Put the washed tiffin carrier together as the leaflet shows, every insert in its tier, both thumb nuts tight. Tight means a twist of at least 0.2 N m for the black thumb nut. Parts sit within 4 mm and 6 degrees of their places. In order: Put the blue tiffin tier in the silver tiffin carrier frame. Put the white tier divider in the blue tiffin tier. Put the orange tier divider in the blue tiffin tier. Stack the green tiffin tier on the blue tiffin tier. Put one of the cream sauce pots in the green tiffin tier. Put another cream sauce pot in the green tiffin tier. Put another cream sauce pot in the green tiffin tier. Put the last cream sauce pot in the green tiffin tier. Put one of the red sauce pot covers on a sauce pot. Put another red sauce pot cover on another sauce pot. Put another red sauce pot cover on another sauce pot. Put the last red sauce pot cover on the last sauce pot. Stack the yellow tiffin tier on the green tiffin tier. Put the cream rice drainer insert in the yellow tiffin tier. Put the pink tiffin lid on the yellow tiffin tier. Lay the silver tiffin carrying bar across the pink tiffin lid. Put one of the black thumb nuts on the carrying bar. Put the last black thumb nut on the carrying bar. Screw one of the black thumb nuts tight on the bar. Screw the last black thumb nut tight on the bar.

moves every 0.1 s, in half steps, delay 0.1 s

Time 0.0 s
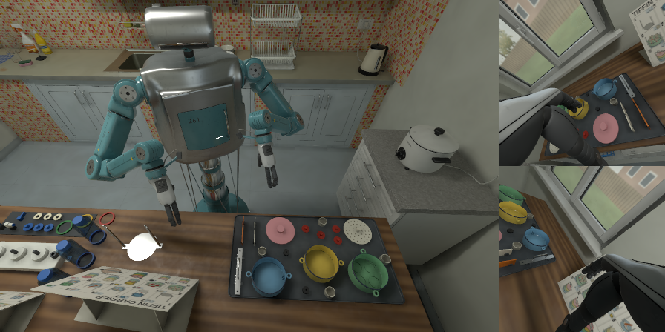C548 R433671356500600500536500407096t515488623i521606624m504606625e361658392 L516672396500600500464500593096t515512623i521394624m504394625e551662464

hold
R500506500e504510502 L500506500e496510500
R500520500e508530506 L500520500e487532501
R500536500e510550507 L500536500e478556501
R500550500e509560508 L500550500e477566503
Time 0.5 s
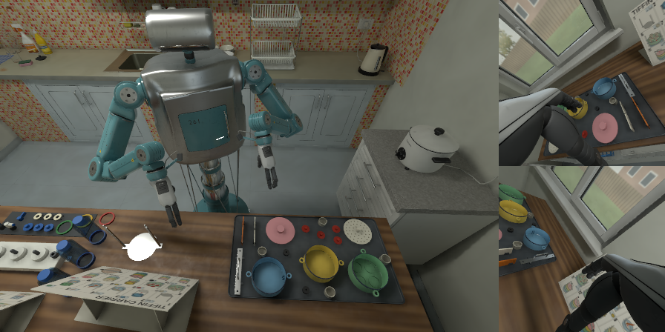C548 R433674356500600500536500407096t515488623i521606624m504606625e362660393 L516675396500600500464500593096t515512623i521394624m504394625e550665465

R500556500e509564510 L501556498e478568506
R500552500e509562508 L500552500e481564503
R500546500e511558505 L500546500e480562500
R500540500e514556502 L500540500e480560496
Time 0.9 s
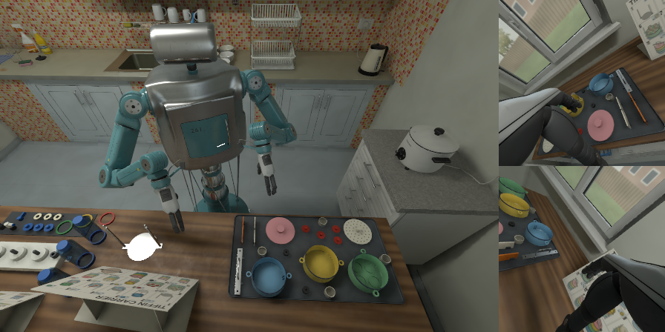C548 R433685356500600500536500407096t515488623i521606624m504606625e363673395 L516686396500600500464500593096t515512623i521394624m504394625e545678466

R500526500e517550496 L500526500e480554487
R500508500e514528497 Le482532490
hold
L499498502
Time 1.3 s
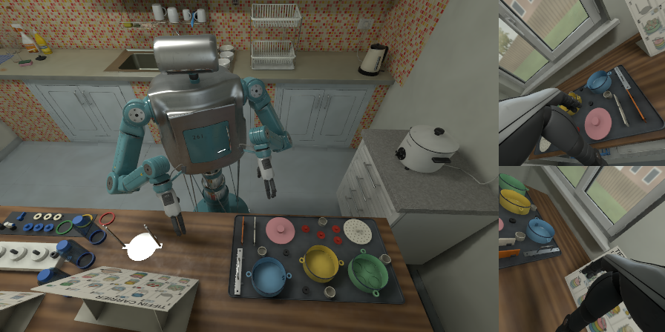C548 R433689356500600500536500407096t515488623i521606624m504606625e366683394 L516691396500600500464500593096t515512623i521394624m504394625e541689464

hold
hold
Rt500501501i500499501m500498500 L524482500500506500500
Rt500507501i500493501m500493500 L549462504500512500500
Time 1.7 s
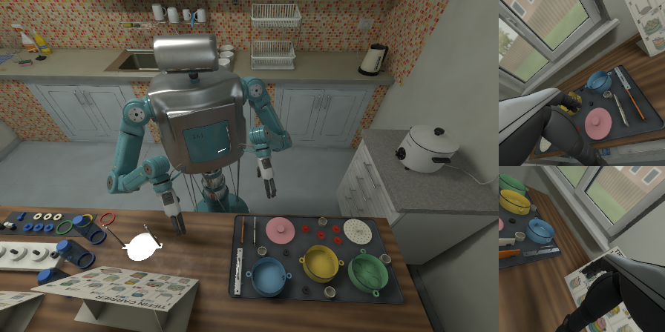C548 R433689356500600500536500407096t515488623i521606624m504606625e367683395 L516691396500600500465500594096t515512623i521394624m504394625e541689464

Rt500511501i500488501m500488500 L566444509500518500500e574450511
Rt500515501i500486501m500488500 L572436516500522500500e601424524
Rt500513500i500488500m500488500 L573430523500522500500e610404544
Rt500512500i500489500m500488500 L568430530500522500500e600392561
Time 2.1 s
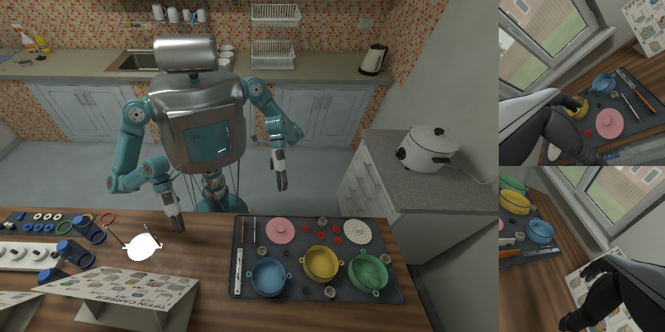C548 R433690356500600500536500407075t515502625i521591626m504593625e366683395 L530679399500600500478500597096t515512623i521394624m504394625e555679467

Rt500513500i500490500m500488500 L562428538500522500500e585388576
Rt500513500i500489500m500488500 L556428546502522501500e558406578
Rt500511500i500488500m500488500 L550430555502524501500e530434570
Rt500509500i500488500m500488500 L544432559501524503500e513460560
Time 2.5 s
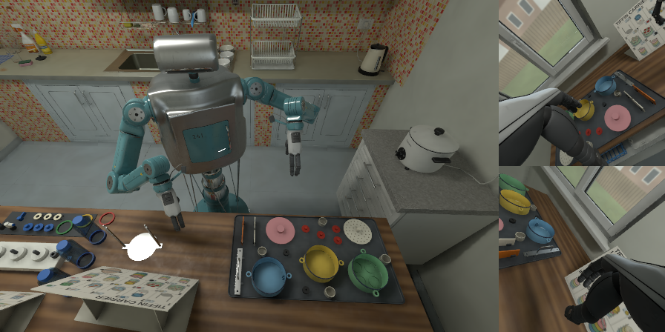C548 R433689356500600500536500407045t515517624i521577626m504578625e366683395 L543663407501600500493500600096t515512623i521394624m504394625e572658481

Rt500508500i500494500m500495500 L537434564501522503500e505480544
Rt500503500i500495500m500495500 L532438566502520501500e502482536
Rt500503500m500496500 L523450558503516499500e503480534
Rt500503499i500495499m500498499 L513464545501512498500e501480529
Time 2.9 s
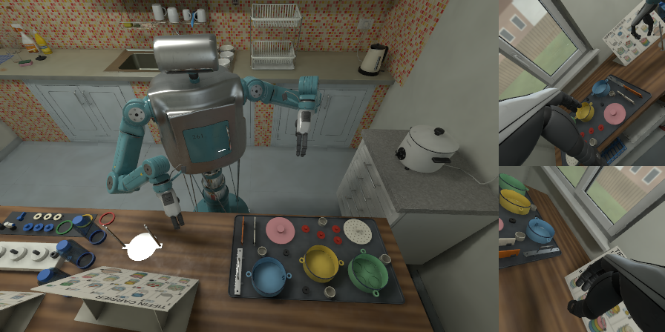C548 R433689356500600500536500407028t515525625i521568626m504569625e366683395 L551650420500600500509500600096t515512623i521394624m504394625e574652491

Rt501512497i500491498m500496499 L507482525e501488518
Rt500501500i500501500m500499500 L503496508502502501500
hold
hold
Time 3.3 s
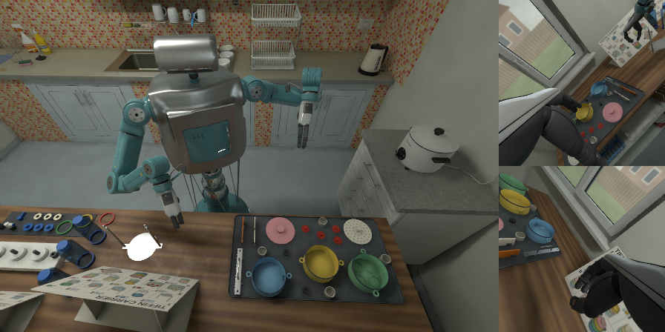C548 R433690356500600500536500407019t515531623i521563625m504566625e366683395 L552646425500600500513500599096t515512623i521394624m504394625e574649495

Ri500501500m500501500
B502502504
L500500500 B506507514
B512515528
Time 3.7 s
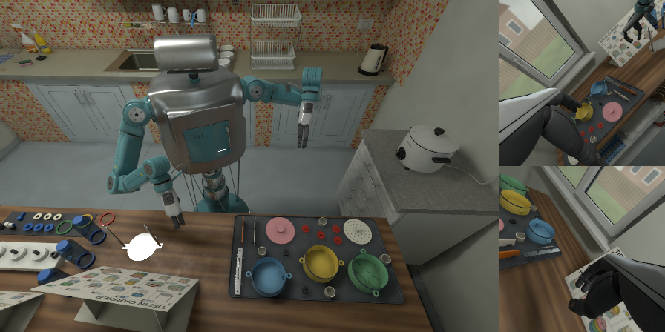C548 R435689356500600500537500407024t515527624i521566625m504566625e367683394 L552646425500600500512500599096t515512623i521394624m504394625e574649496

B519524543
B524531555
B527535564
B529538569
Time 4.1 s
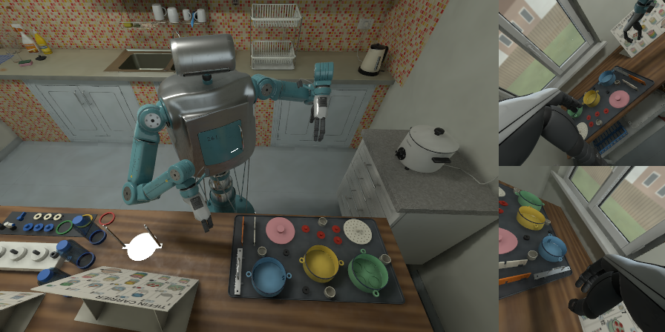C548 R465690352500600500550500413024t515527624i521566625m504567625e388683382 L571646437500600500498500600096t515512623i521394624m504394625e581649508

B530539571
B529538570
B527535565
B524531557
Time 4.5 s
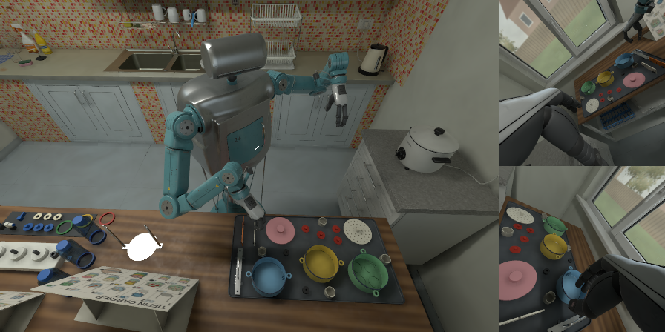C548 R515690355500600500569500427024t515527624i521566625m504567625e438683365 L599646463500600500474500597096t515512623i521394624m504394625e592649537

B519525545
B513517532
B507508517
hold
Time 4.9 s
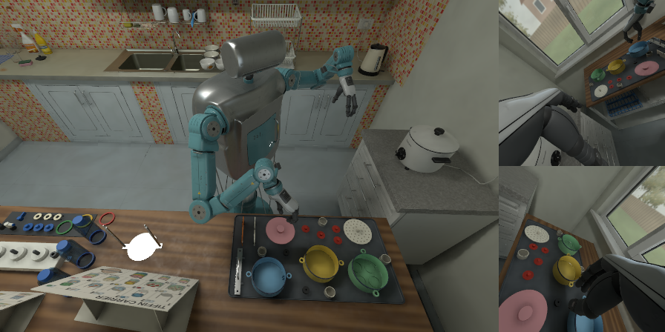C548 R536690360499600500576500435024t515527624i521566625m504567625e457683362 L608647476500600500465500594096t515512623i521394624m504394625e594649548

hold
hold
hold
hold
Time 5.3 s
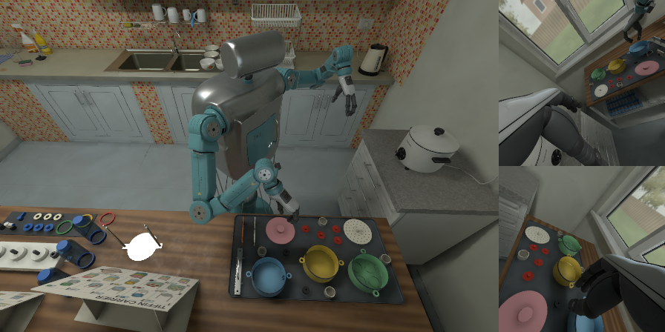C548 R535690360500600500576500435024t515527624i521566625m504567625e458683362 L607646476500600500465500594096t515512623i521394624m504394625e593649549

hold
hold
R498516475504504502500
R494534449507508505500
R489548425508510506500
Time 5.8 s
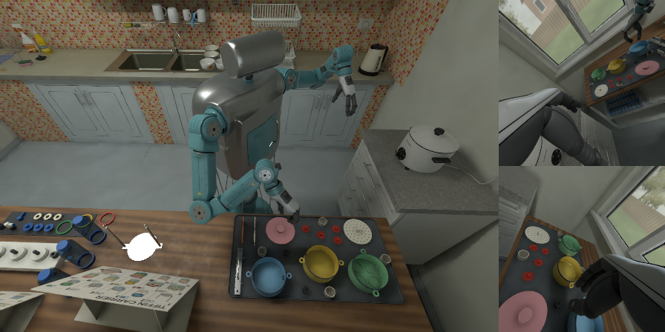C548 R535691358500600501575501434024t515527624i521566625m504567625e458683362 L608646476500600500465500594096t515512623i521394624m504394625e594649549

R489552416510512507500
R488556412510514507500
R490556413509514508500
R488556412509512508500
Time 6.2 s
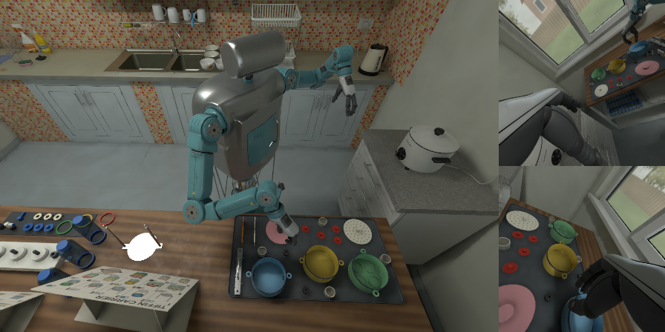C548 R533701342495599509569510429024t515527624i521566625m504567625e453681361 L607646476500600500465500594096t515512623i521394624m504394625e594649549

R488556412509512508500
R488556412509514508500
R490556413509514508500
R490556413508512508500
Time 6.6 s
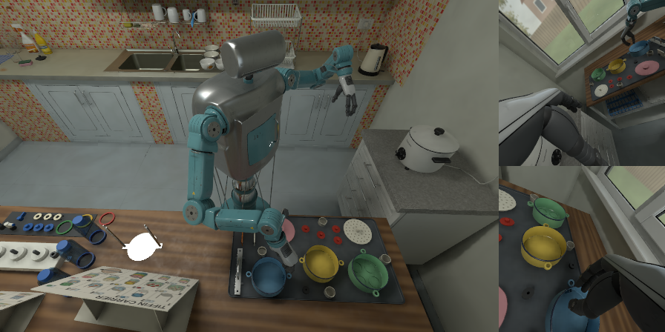C548 R530713324489598517561520424024t515527624i521566625m504567625e454679359 L607646476500600500465500594096t515512623i521394624m504394625e594649549

R491554415507512510500
R491544431505510509500
R495530452504506506500
R498516475501504503500
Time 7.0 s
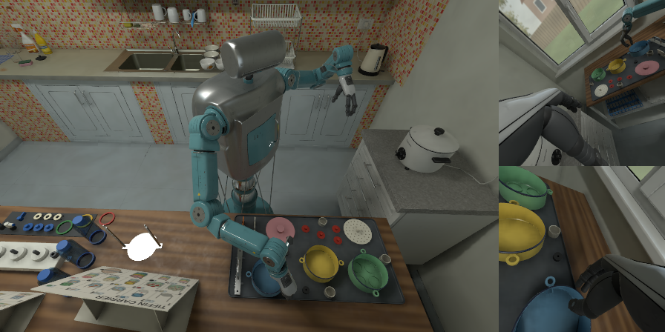C548 R528724307485596525553529420024t515527624i521566625m504567625e462676355 L608646476500600500465500594096t515512623i521394624m504394625e594649549

R500506491
hold
hold
hold
R500516500
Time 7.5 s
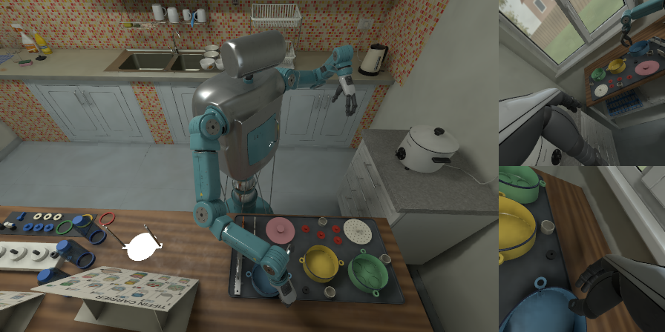C548 R528726304484595526551530420024t515527624i521566625m504567625e465675354 L608646476500600500465500594096t515512623i521394624m504394625e594649549

R499532502
R501538503
R502530501
R500518500
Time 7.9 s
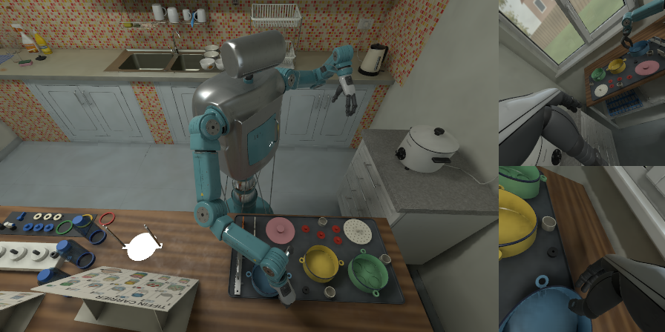C548 R528731304484595526551530420024t515527624i521566625m504567625e465677355 L608646476500600500465500594096t515512623i521394624m504394625e594649549

hold
hold
hold
Rt500505500i500495500m500495500
hold
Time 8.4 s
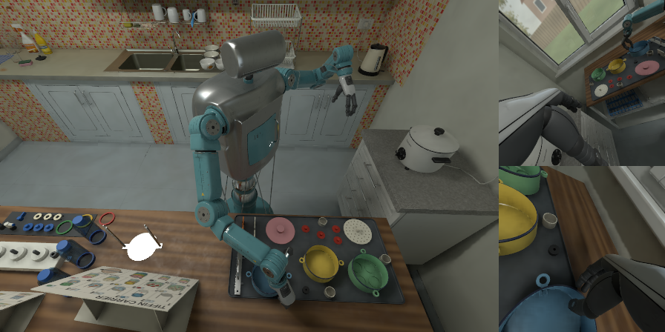C548 R528734304484595525551530420022t515528624i521565625m504566625e466677356 L608646476500600500465500594096t515512623i521394624m504394625e594649549

Rt500505500i500495500m500495500
Rt500504500i500495500m500495500
Rt500504500i500495500m500495500
Rt500504500i500495500m500495500
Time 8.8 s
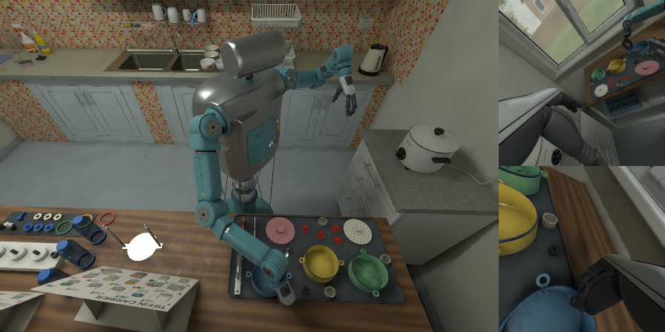C548 R528734304484595525551530420009t515534624i521558625m504559625e466677356 L608646476500600500465500594096t515512623i521394624m504394625e594649549

Rt500504500i500495500m500495500
Rt500505500i500495500m500495500
Rt500505500i500495500m500495500
Rt500503499i500497499m500499499
